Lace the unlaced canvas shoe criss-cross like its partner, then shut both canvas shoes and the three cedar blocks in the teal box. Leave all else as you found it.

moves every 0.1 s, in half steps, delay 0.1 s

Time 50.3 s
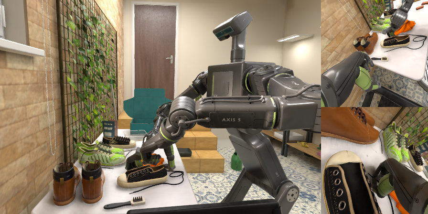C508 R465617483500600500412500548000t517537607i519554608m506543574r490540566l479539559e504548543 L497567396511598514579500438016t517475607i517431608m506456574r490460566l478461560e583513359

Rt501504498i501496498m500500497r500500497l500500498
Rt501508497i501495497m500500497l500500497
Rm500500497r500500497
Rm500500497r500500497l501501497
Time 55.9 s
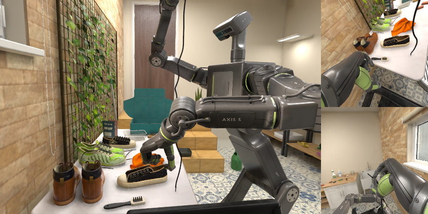C508 R520419440553550431453450427000t518538607i519552608m506545563r490543556l478542551e492467537 L497567396511598514579500438016t517475607i517431608m506456574r490460566l478461560e583513359

hold
hold
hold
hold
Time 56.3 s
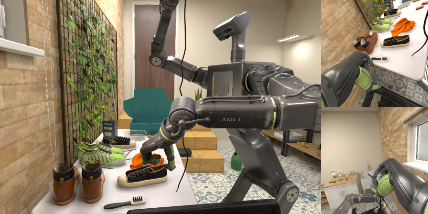C508 R520419440553550431453450427000t518538607i519552608m506545563r490543556l478542551e492467537 L497567396511598514579500438016t517475607i517431608m506456574r490460566l478461560e583513359

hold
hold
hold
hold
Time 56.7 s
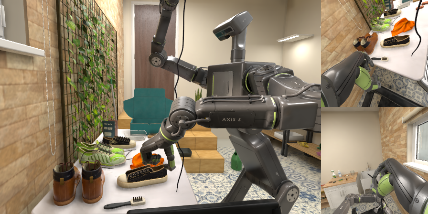C508 R520419440553550431453450427000t518538607i519552608m506545563r490543556l478542551e492467537 L497567396511598514579500438016t517475607i517431608m506456574r490460566l478461560e583513359

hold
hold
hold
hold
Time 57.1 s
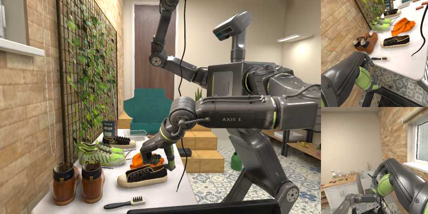C508 R520419440553550431453450427000t518538607i519552608m506545563r490543556l478542551e492467537 L497567396511598514579500438016t517475607i517431608m506456574r490460566l478461560e583513359

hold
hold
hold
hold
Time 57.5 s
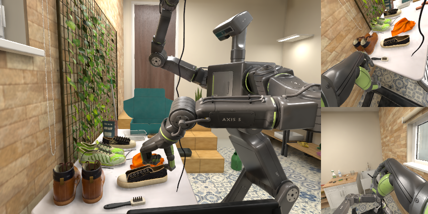C508 R520419440553550431453450427000t518538607i519552608m506545563r490543556l478542551e492467537 L497567396511598514579500438016t517475607i517431608m506456574r490460566l478461560e583513359

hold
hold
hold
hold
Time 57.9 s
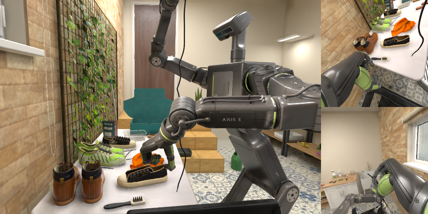C508 R520419440553550431453450427000t518538607i519552608m506545563r490543556l478542551e492467537 L497567396511598514579500438016t517475607i517431608m506456574r490460566l478461560e583513359

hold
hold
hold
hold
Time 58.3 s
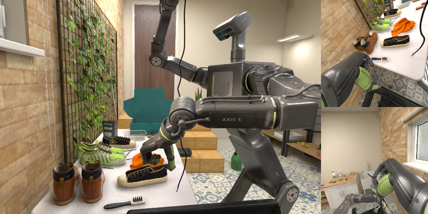C508 R520419440553550431453450427000t518538607i519552608m506545563r490543556l478542551e492467537 L497567396511598514579500438016t517475607i517431608m506456574r490460566l478461560e583513359

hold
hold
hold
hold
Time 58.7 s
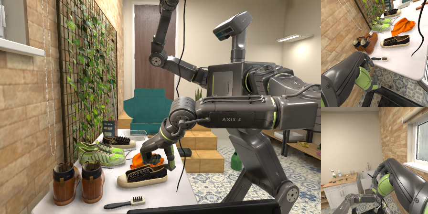C508 R520419440553550431453450427000t518538607i519552608m506545563r490543556l478542551e492467537 L497567396511598514579500438016t517475607i517431608m506456574r490460566l478461560e583513359

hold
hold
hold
R501502492
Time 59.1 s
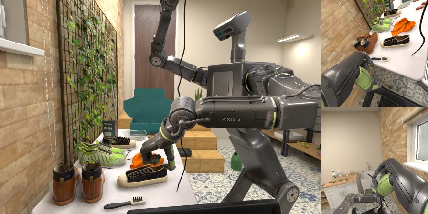C508 R520419440553550431453450427000t518538607i519552608m506545563r490543556l478542551e492467537 L497567396511598514579500438016t517475607i517431608m506456574r490460566l478461560e583513359

R501506479
R499510472
R497510472
R491512476
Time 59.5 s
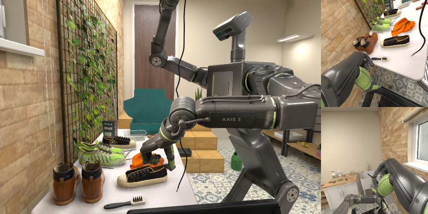C508 R519420436553550431453450427000t518538607i519552608m506545563r490543556l478542551e492467534 L497567396511598514579500438016t517475607i517431608m506456574r490460566l478461560e583513359

R486512480
R476514483
R467514485
R460518486
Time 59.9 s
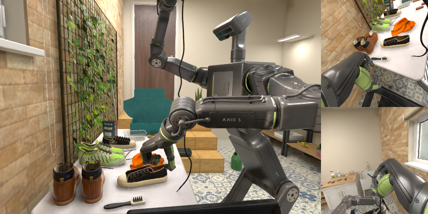C508 R516423430553550431453450427000t518538607i519552608m506545563r490543556l478542551e492470530 L497567396511598514579500438016t517475607i517431608m506456574r490460566l478461560e583513359

R455520489
R449522489
R446522490
R447528495
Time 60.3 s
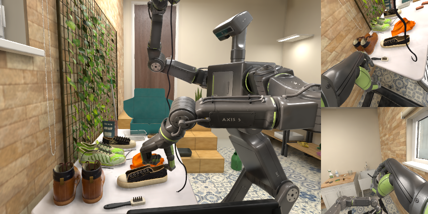C508 R505428427553550431453450427000t518538607i519552608m506545563r490543556l478542551e491475528 L497567396511598514579500438016t517475607i517431608m506456574r490460566l478461560e583513359

R449534500
R449544506504502501500e493526508
R447550512
R444554515503502503500
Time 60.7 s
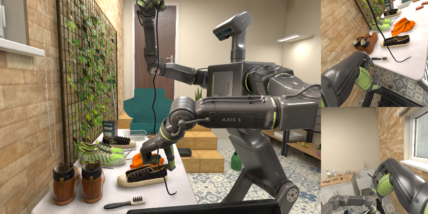C508 R494436426553551432452451427000t518538607i519552608m506545563r490543556l478542551e489480527 L497567396511598514579500438016t517475607i517431608m506456574r490460566l478461560e583513359

R444556517505502504500
R445558519506502502500
R444560523506502502500
R445560530506504502500
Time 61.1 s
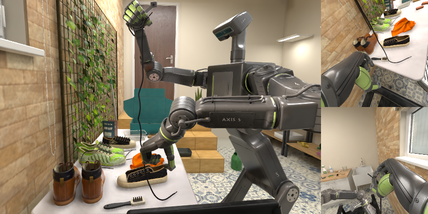C508 R481449429551554433452453426000t518538607i519552608m506545563r490543556l478542551e487488530 L497567396511598514579500438016t517475607i517431608m506456574r490460566l478461560e583513359

R447560537508504503500
R448562541508504503500
R449564544508502503500
R453564545509504503500e498524531
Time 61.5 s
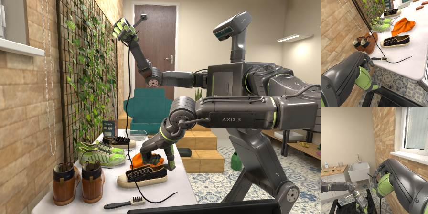C508 R469463436548558434451456425000t518538607i519552608m506545563r490543556l478542551e486496535 L497567396511598514579500438016t517475607i517431608m506456574r490460566l478461560e583513359

R460564548511504504500e500520538
R466568552511504504500
R469568553511504504500
R474570552513504505500
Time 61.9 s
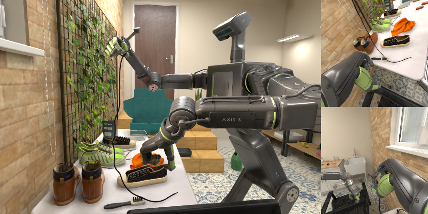C508 R459478446545564438450460423000t518538607i519552608m506545563r490543556l478542551e486502543 L497567396511598514579500438016t517475607i517431608m506456574r490460566l478461560e583513359

R478570554513502505500
R490570556513500505500
R504568556513498505500
R514568558513496505500
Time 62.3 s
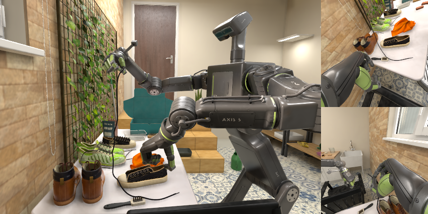C508 R455494457542571443449466421000t518538607i519552608m506545563r490543556l478542551e488509552 L497567396511598514579500438016t517475607i517431608m506456574r490460566l478461560e583513359

R518570559513494505500
R523568556513492506500
R531568551515492507500e519518549
R541566546515488507500
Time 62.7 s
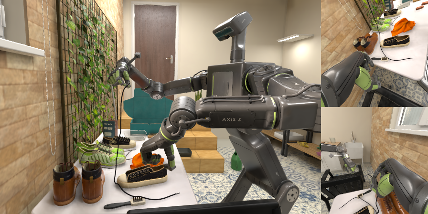C508 R458510470541578452454472416000t518538607i519552608m506545563r490543556l478542551e492516563 L497567396511598514579500438016t517475607i517431608m506456574r490460566l478461560e584513359

R550566540515484507500
R554564535515484507500
R556564534514482509500
R559564533511476510500
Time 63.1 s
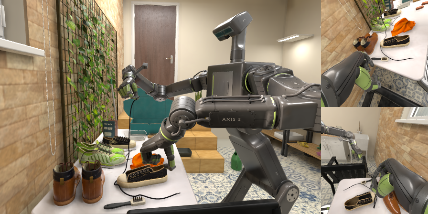C508 R468525479540585465464480409000t518538607i519552608m506545563r490543556l478542551e497520573 L497567396511598514579500438016t517475607i517431608m506456574r490460566l478461560e583513359

R562564528511470512500
R564564524510466514500
R564564522510464514500
R564564522510464514500
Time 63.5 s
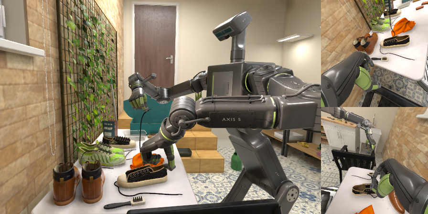C508 R481539485538591480485485402000t518538607i519552608m506545563r490543556l478542551e502525578 L497567396511598514579500438016t517475607i517431608m506456574r490460566l478461560e583513359

R564564524508464513500
R564566528508462513500
R561564531506462515500
R561564533504462514500e519512519
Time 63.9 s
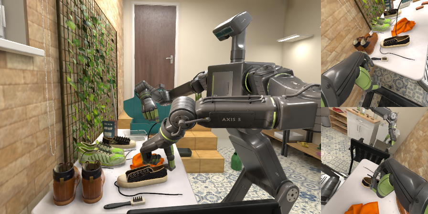C508 R494554490531595496514492401000t518538607i519552608m506545563r490543556l478542551e505529581 L497567396511598514579500438016t517475607i517431608m506456574r490460566l478461560e583513359

R560564535504460514500
R557564536503460516500
R554564540501462515500
R544560545499462510500
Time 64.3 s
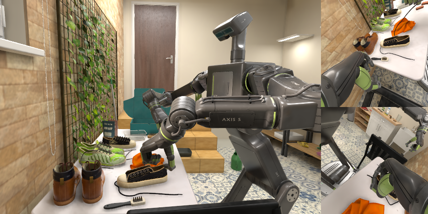C508 R507569498520598507543497410000t518538607i519552608m506545563r490543556l478542551e510532585 L497567396511598514579500438016t517475607i517431608m506456574r490460566l478461560e583513359

R535560552497460508500
R527558558496460507500
R522556560494462506500
R519552561491462508500
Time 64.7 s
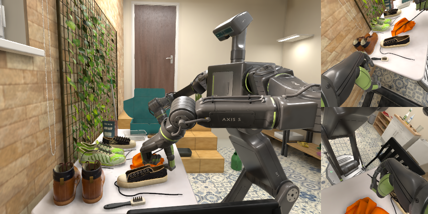C508 R514582509510599509567500426000t518538607i519552608m506545563r490543556l478542551e515534590 L497567396511598514579500438016t517475607i517431608m506456574r490460566l478461560e583513359

R516550558493462508500
R512548557494468504500
R506548557495476502500
R502544556495480502500
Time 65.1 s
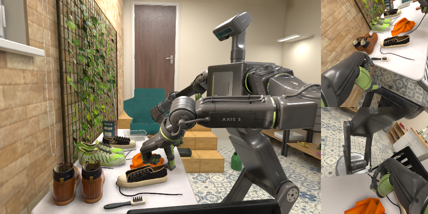C508 R518594521504600506584500446000t518538607i519552608m506545563r490543556l478542551e521533596 L497566396511598514579500438016t517475607i517431608m506456574r490460566l478461560e583513359

R500540555497480503500
R498540556497482503500
R498542554495482502500
R500542551495484502500
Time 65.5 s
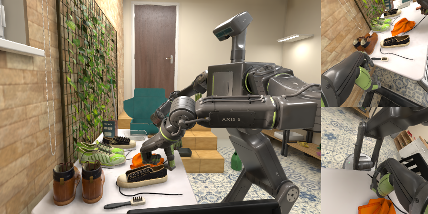C508 R518604534501600503591500459000t518538607i519552608m506545563r490543556l478542551e525531600 L497567396511598514579500438016t517475607i517431608m506456574r490460566l478461560e583513359

R500540544497486501500
R500536532499492502500
R499530521
R501518511t500504498i500498498m500500502r500499502l500499501
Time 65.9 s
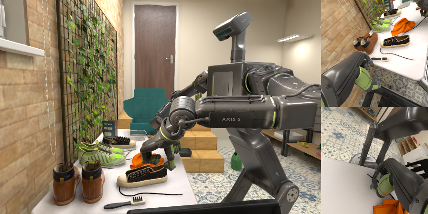C508 R517613543500600500595500469000t518538607i519552608m506545563r490543556l478542551e528530602 L497566396511598514579500438016t517475607i517431608m506456574r490460566l478461560e583513359

Rt500498499i499505499m500500504r500499504l501498505
Rt500494500i499510500m500498508r500497507l501499506
Rt500493500i499510500m500499509r500498508l501498507
Ri499507501r500499505
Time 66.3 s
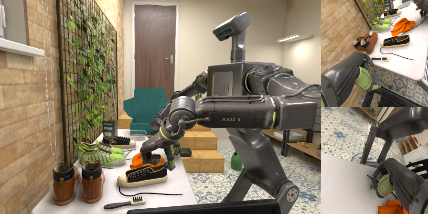C508 R517615544500600500595500469000t518536606i519556607m507544567r490541560l479540555e528531602 L497567396511598514579500438016t517475607i517431608m506456574r490460566l478461560e583513359

Rr500500502
Rm500500502r500500501l500500501
R501492503r500500501
R500464506
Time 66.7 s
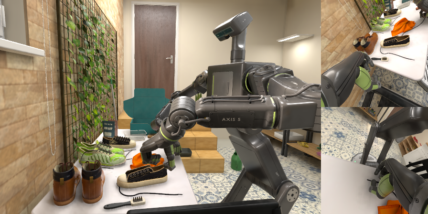C508 R517615544500600500595500469007t518531606i518563608m507543574r490540565l479539559e528531602 L497567396511598514579500438016t517475607i517431608m506456574r490460566l478461560e583513359

R501440509i500499500
R502454507
R501482503
hold
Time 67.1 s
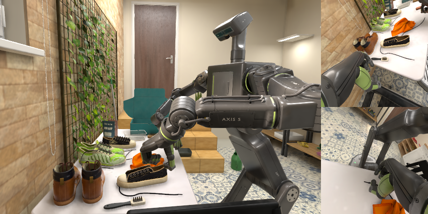C508 R517606545500600500595501469007t518531606i518563608m507543574r490540566l479539559e529526605 L497566396511598514579500438016t517475607i517431608m506456574r490460566l478461560e583513359

hold
hold
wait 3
R503500499
hold
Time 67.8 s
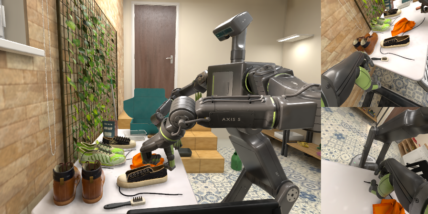C508 R517606545500600500595500469006t518531606i518562608m507543574r490540566l479539559e529526605 L497566396511598514579500438016t517475607i517431608m506456574r490460566l478461560e583513359

hold
hold
R500464506
R501436511
R502450507
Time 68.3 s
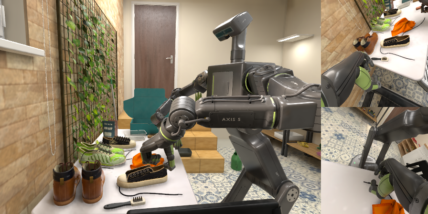C508 R517604546500600500595500469006t518531606i518562608m507543574r490540566l479539559e529524605 L497567396511598514579500438016t517475607i517431608m506456574r490460566l478461560e583513359

hold
hold
hold
hold
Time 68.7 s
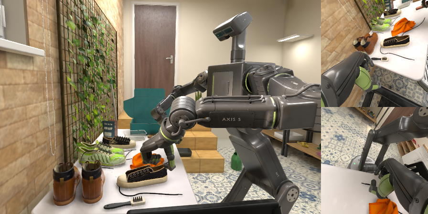C508 R517598546500600500595500469006t518531606i518562608m507543574r490540566l479539559e530521607 L497566396511598514579500438016t517475607i517431608m506456574r490460566l478461560e583513359

R502498501
Rt500497505i499505506m499500504r500500501
Rt500486514i497517515m499505521r500498512l501498505
Rt501473518i499532517m497527543r498512541l501500525
Rt499464512i501535509m496552545r497546554l497523546
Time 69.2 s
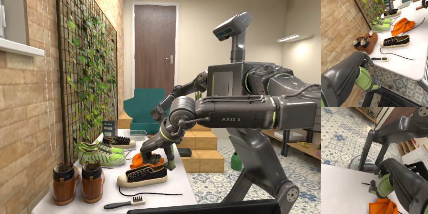C508 R517598546500600500595500469014t518527612i516569616m506543581r490539569l479539561e530521607 L497566396511598514579500438016t517475607i517431608m506456574r490460566l478461560e583513359

Rt498470504i505521502m498552528r497564541l492558539
Rt497483498i505511498m501534509r499554515l492560518
Rm502518500r501524500l496543497
Rm501509499r500510498l500516495
